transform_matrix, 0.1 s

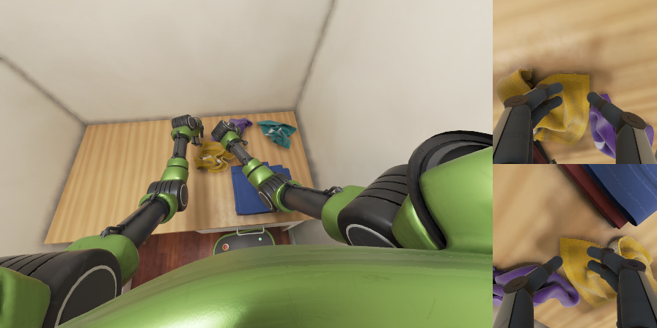R 608 -60 900, 0 0 -100, -71 70 0, 36, tips 0 -27 145, 12 26 146, -12 26 146. L 698 122 900, 0 0 -100, 92 -39 0, 36, tips 0 27 146, 12 -26 146, -12 -26 147. Base. Head -12 64. Camera 96 -12 1742, 43 -9 -90, -21 -98 0
right matrix: -0.704 -0.710 0.000 0.608 -0.710 0.704 -0.003 -0.060 0.002 -0.002 -1.000 0.900; gripper: 0.036; thumb: 0.000 -0.027 0.145; index: 0.012 0.026 0.146; middle: -0.012 0.026 0.146
left matrix: 0.389 0.921 0.003 0.698 0.921 -0.389 -0.002 0.122 -0.001 0.004 -1.000 0.900; gripper: 0.036; thumb: 0.000 0.027 0.146; index: 0.012 -0.026 0.146; middle: -0.012 -0.026 0.147
base: 0.000 0.000 0.000
head: -0.211 1.116

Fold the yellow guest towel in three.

right matrix: -0.711 -0.704 -0.001 0.611 -0.704 0.711 -0.004 -0.061 0.003 -0.002 -1.000 0.887
left matrix: 0.365 0.931 0.002 0.699 0.931 -0.365 -0.002 0.118 -0.002 0.003 -1.000 0.887
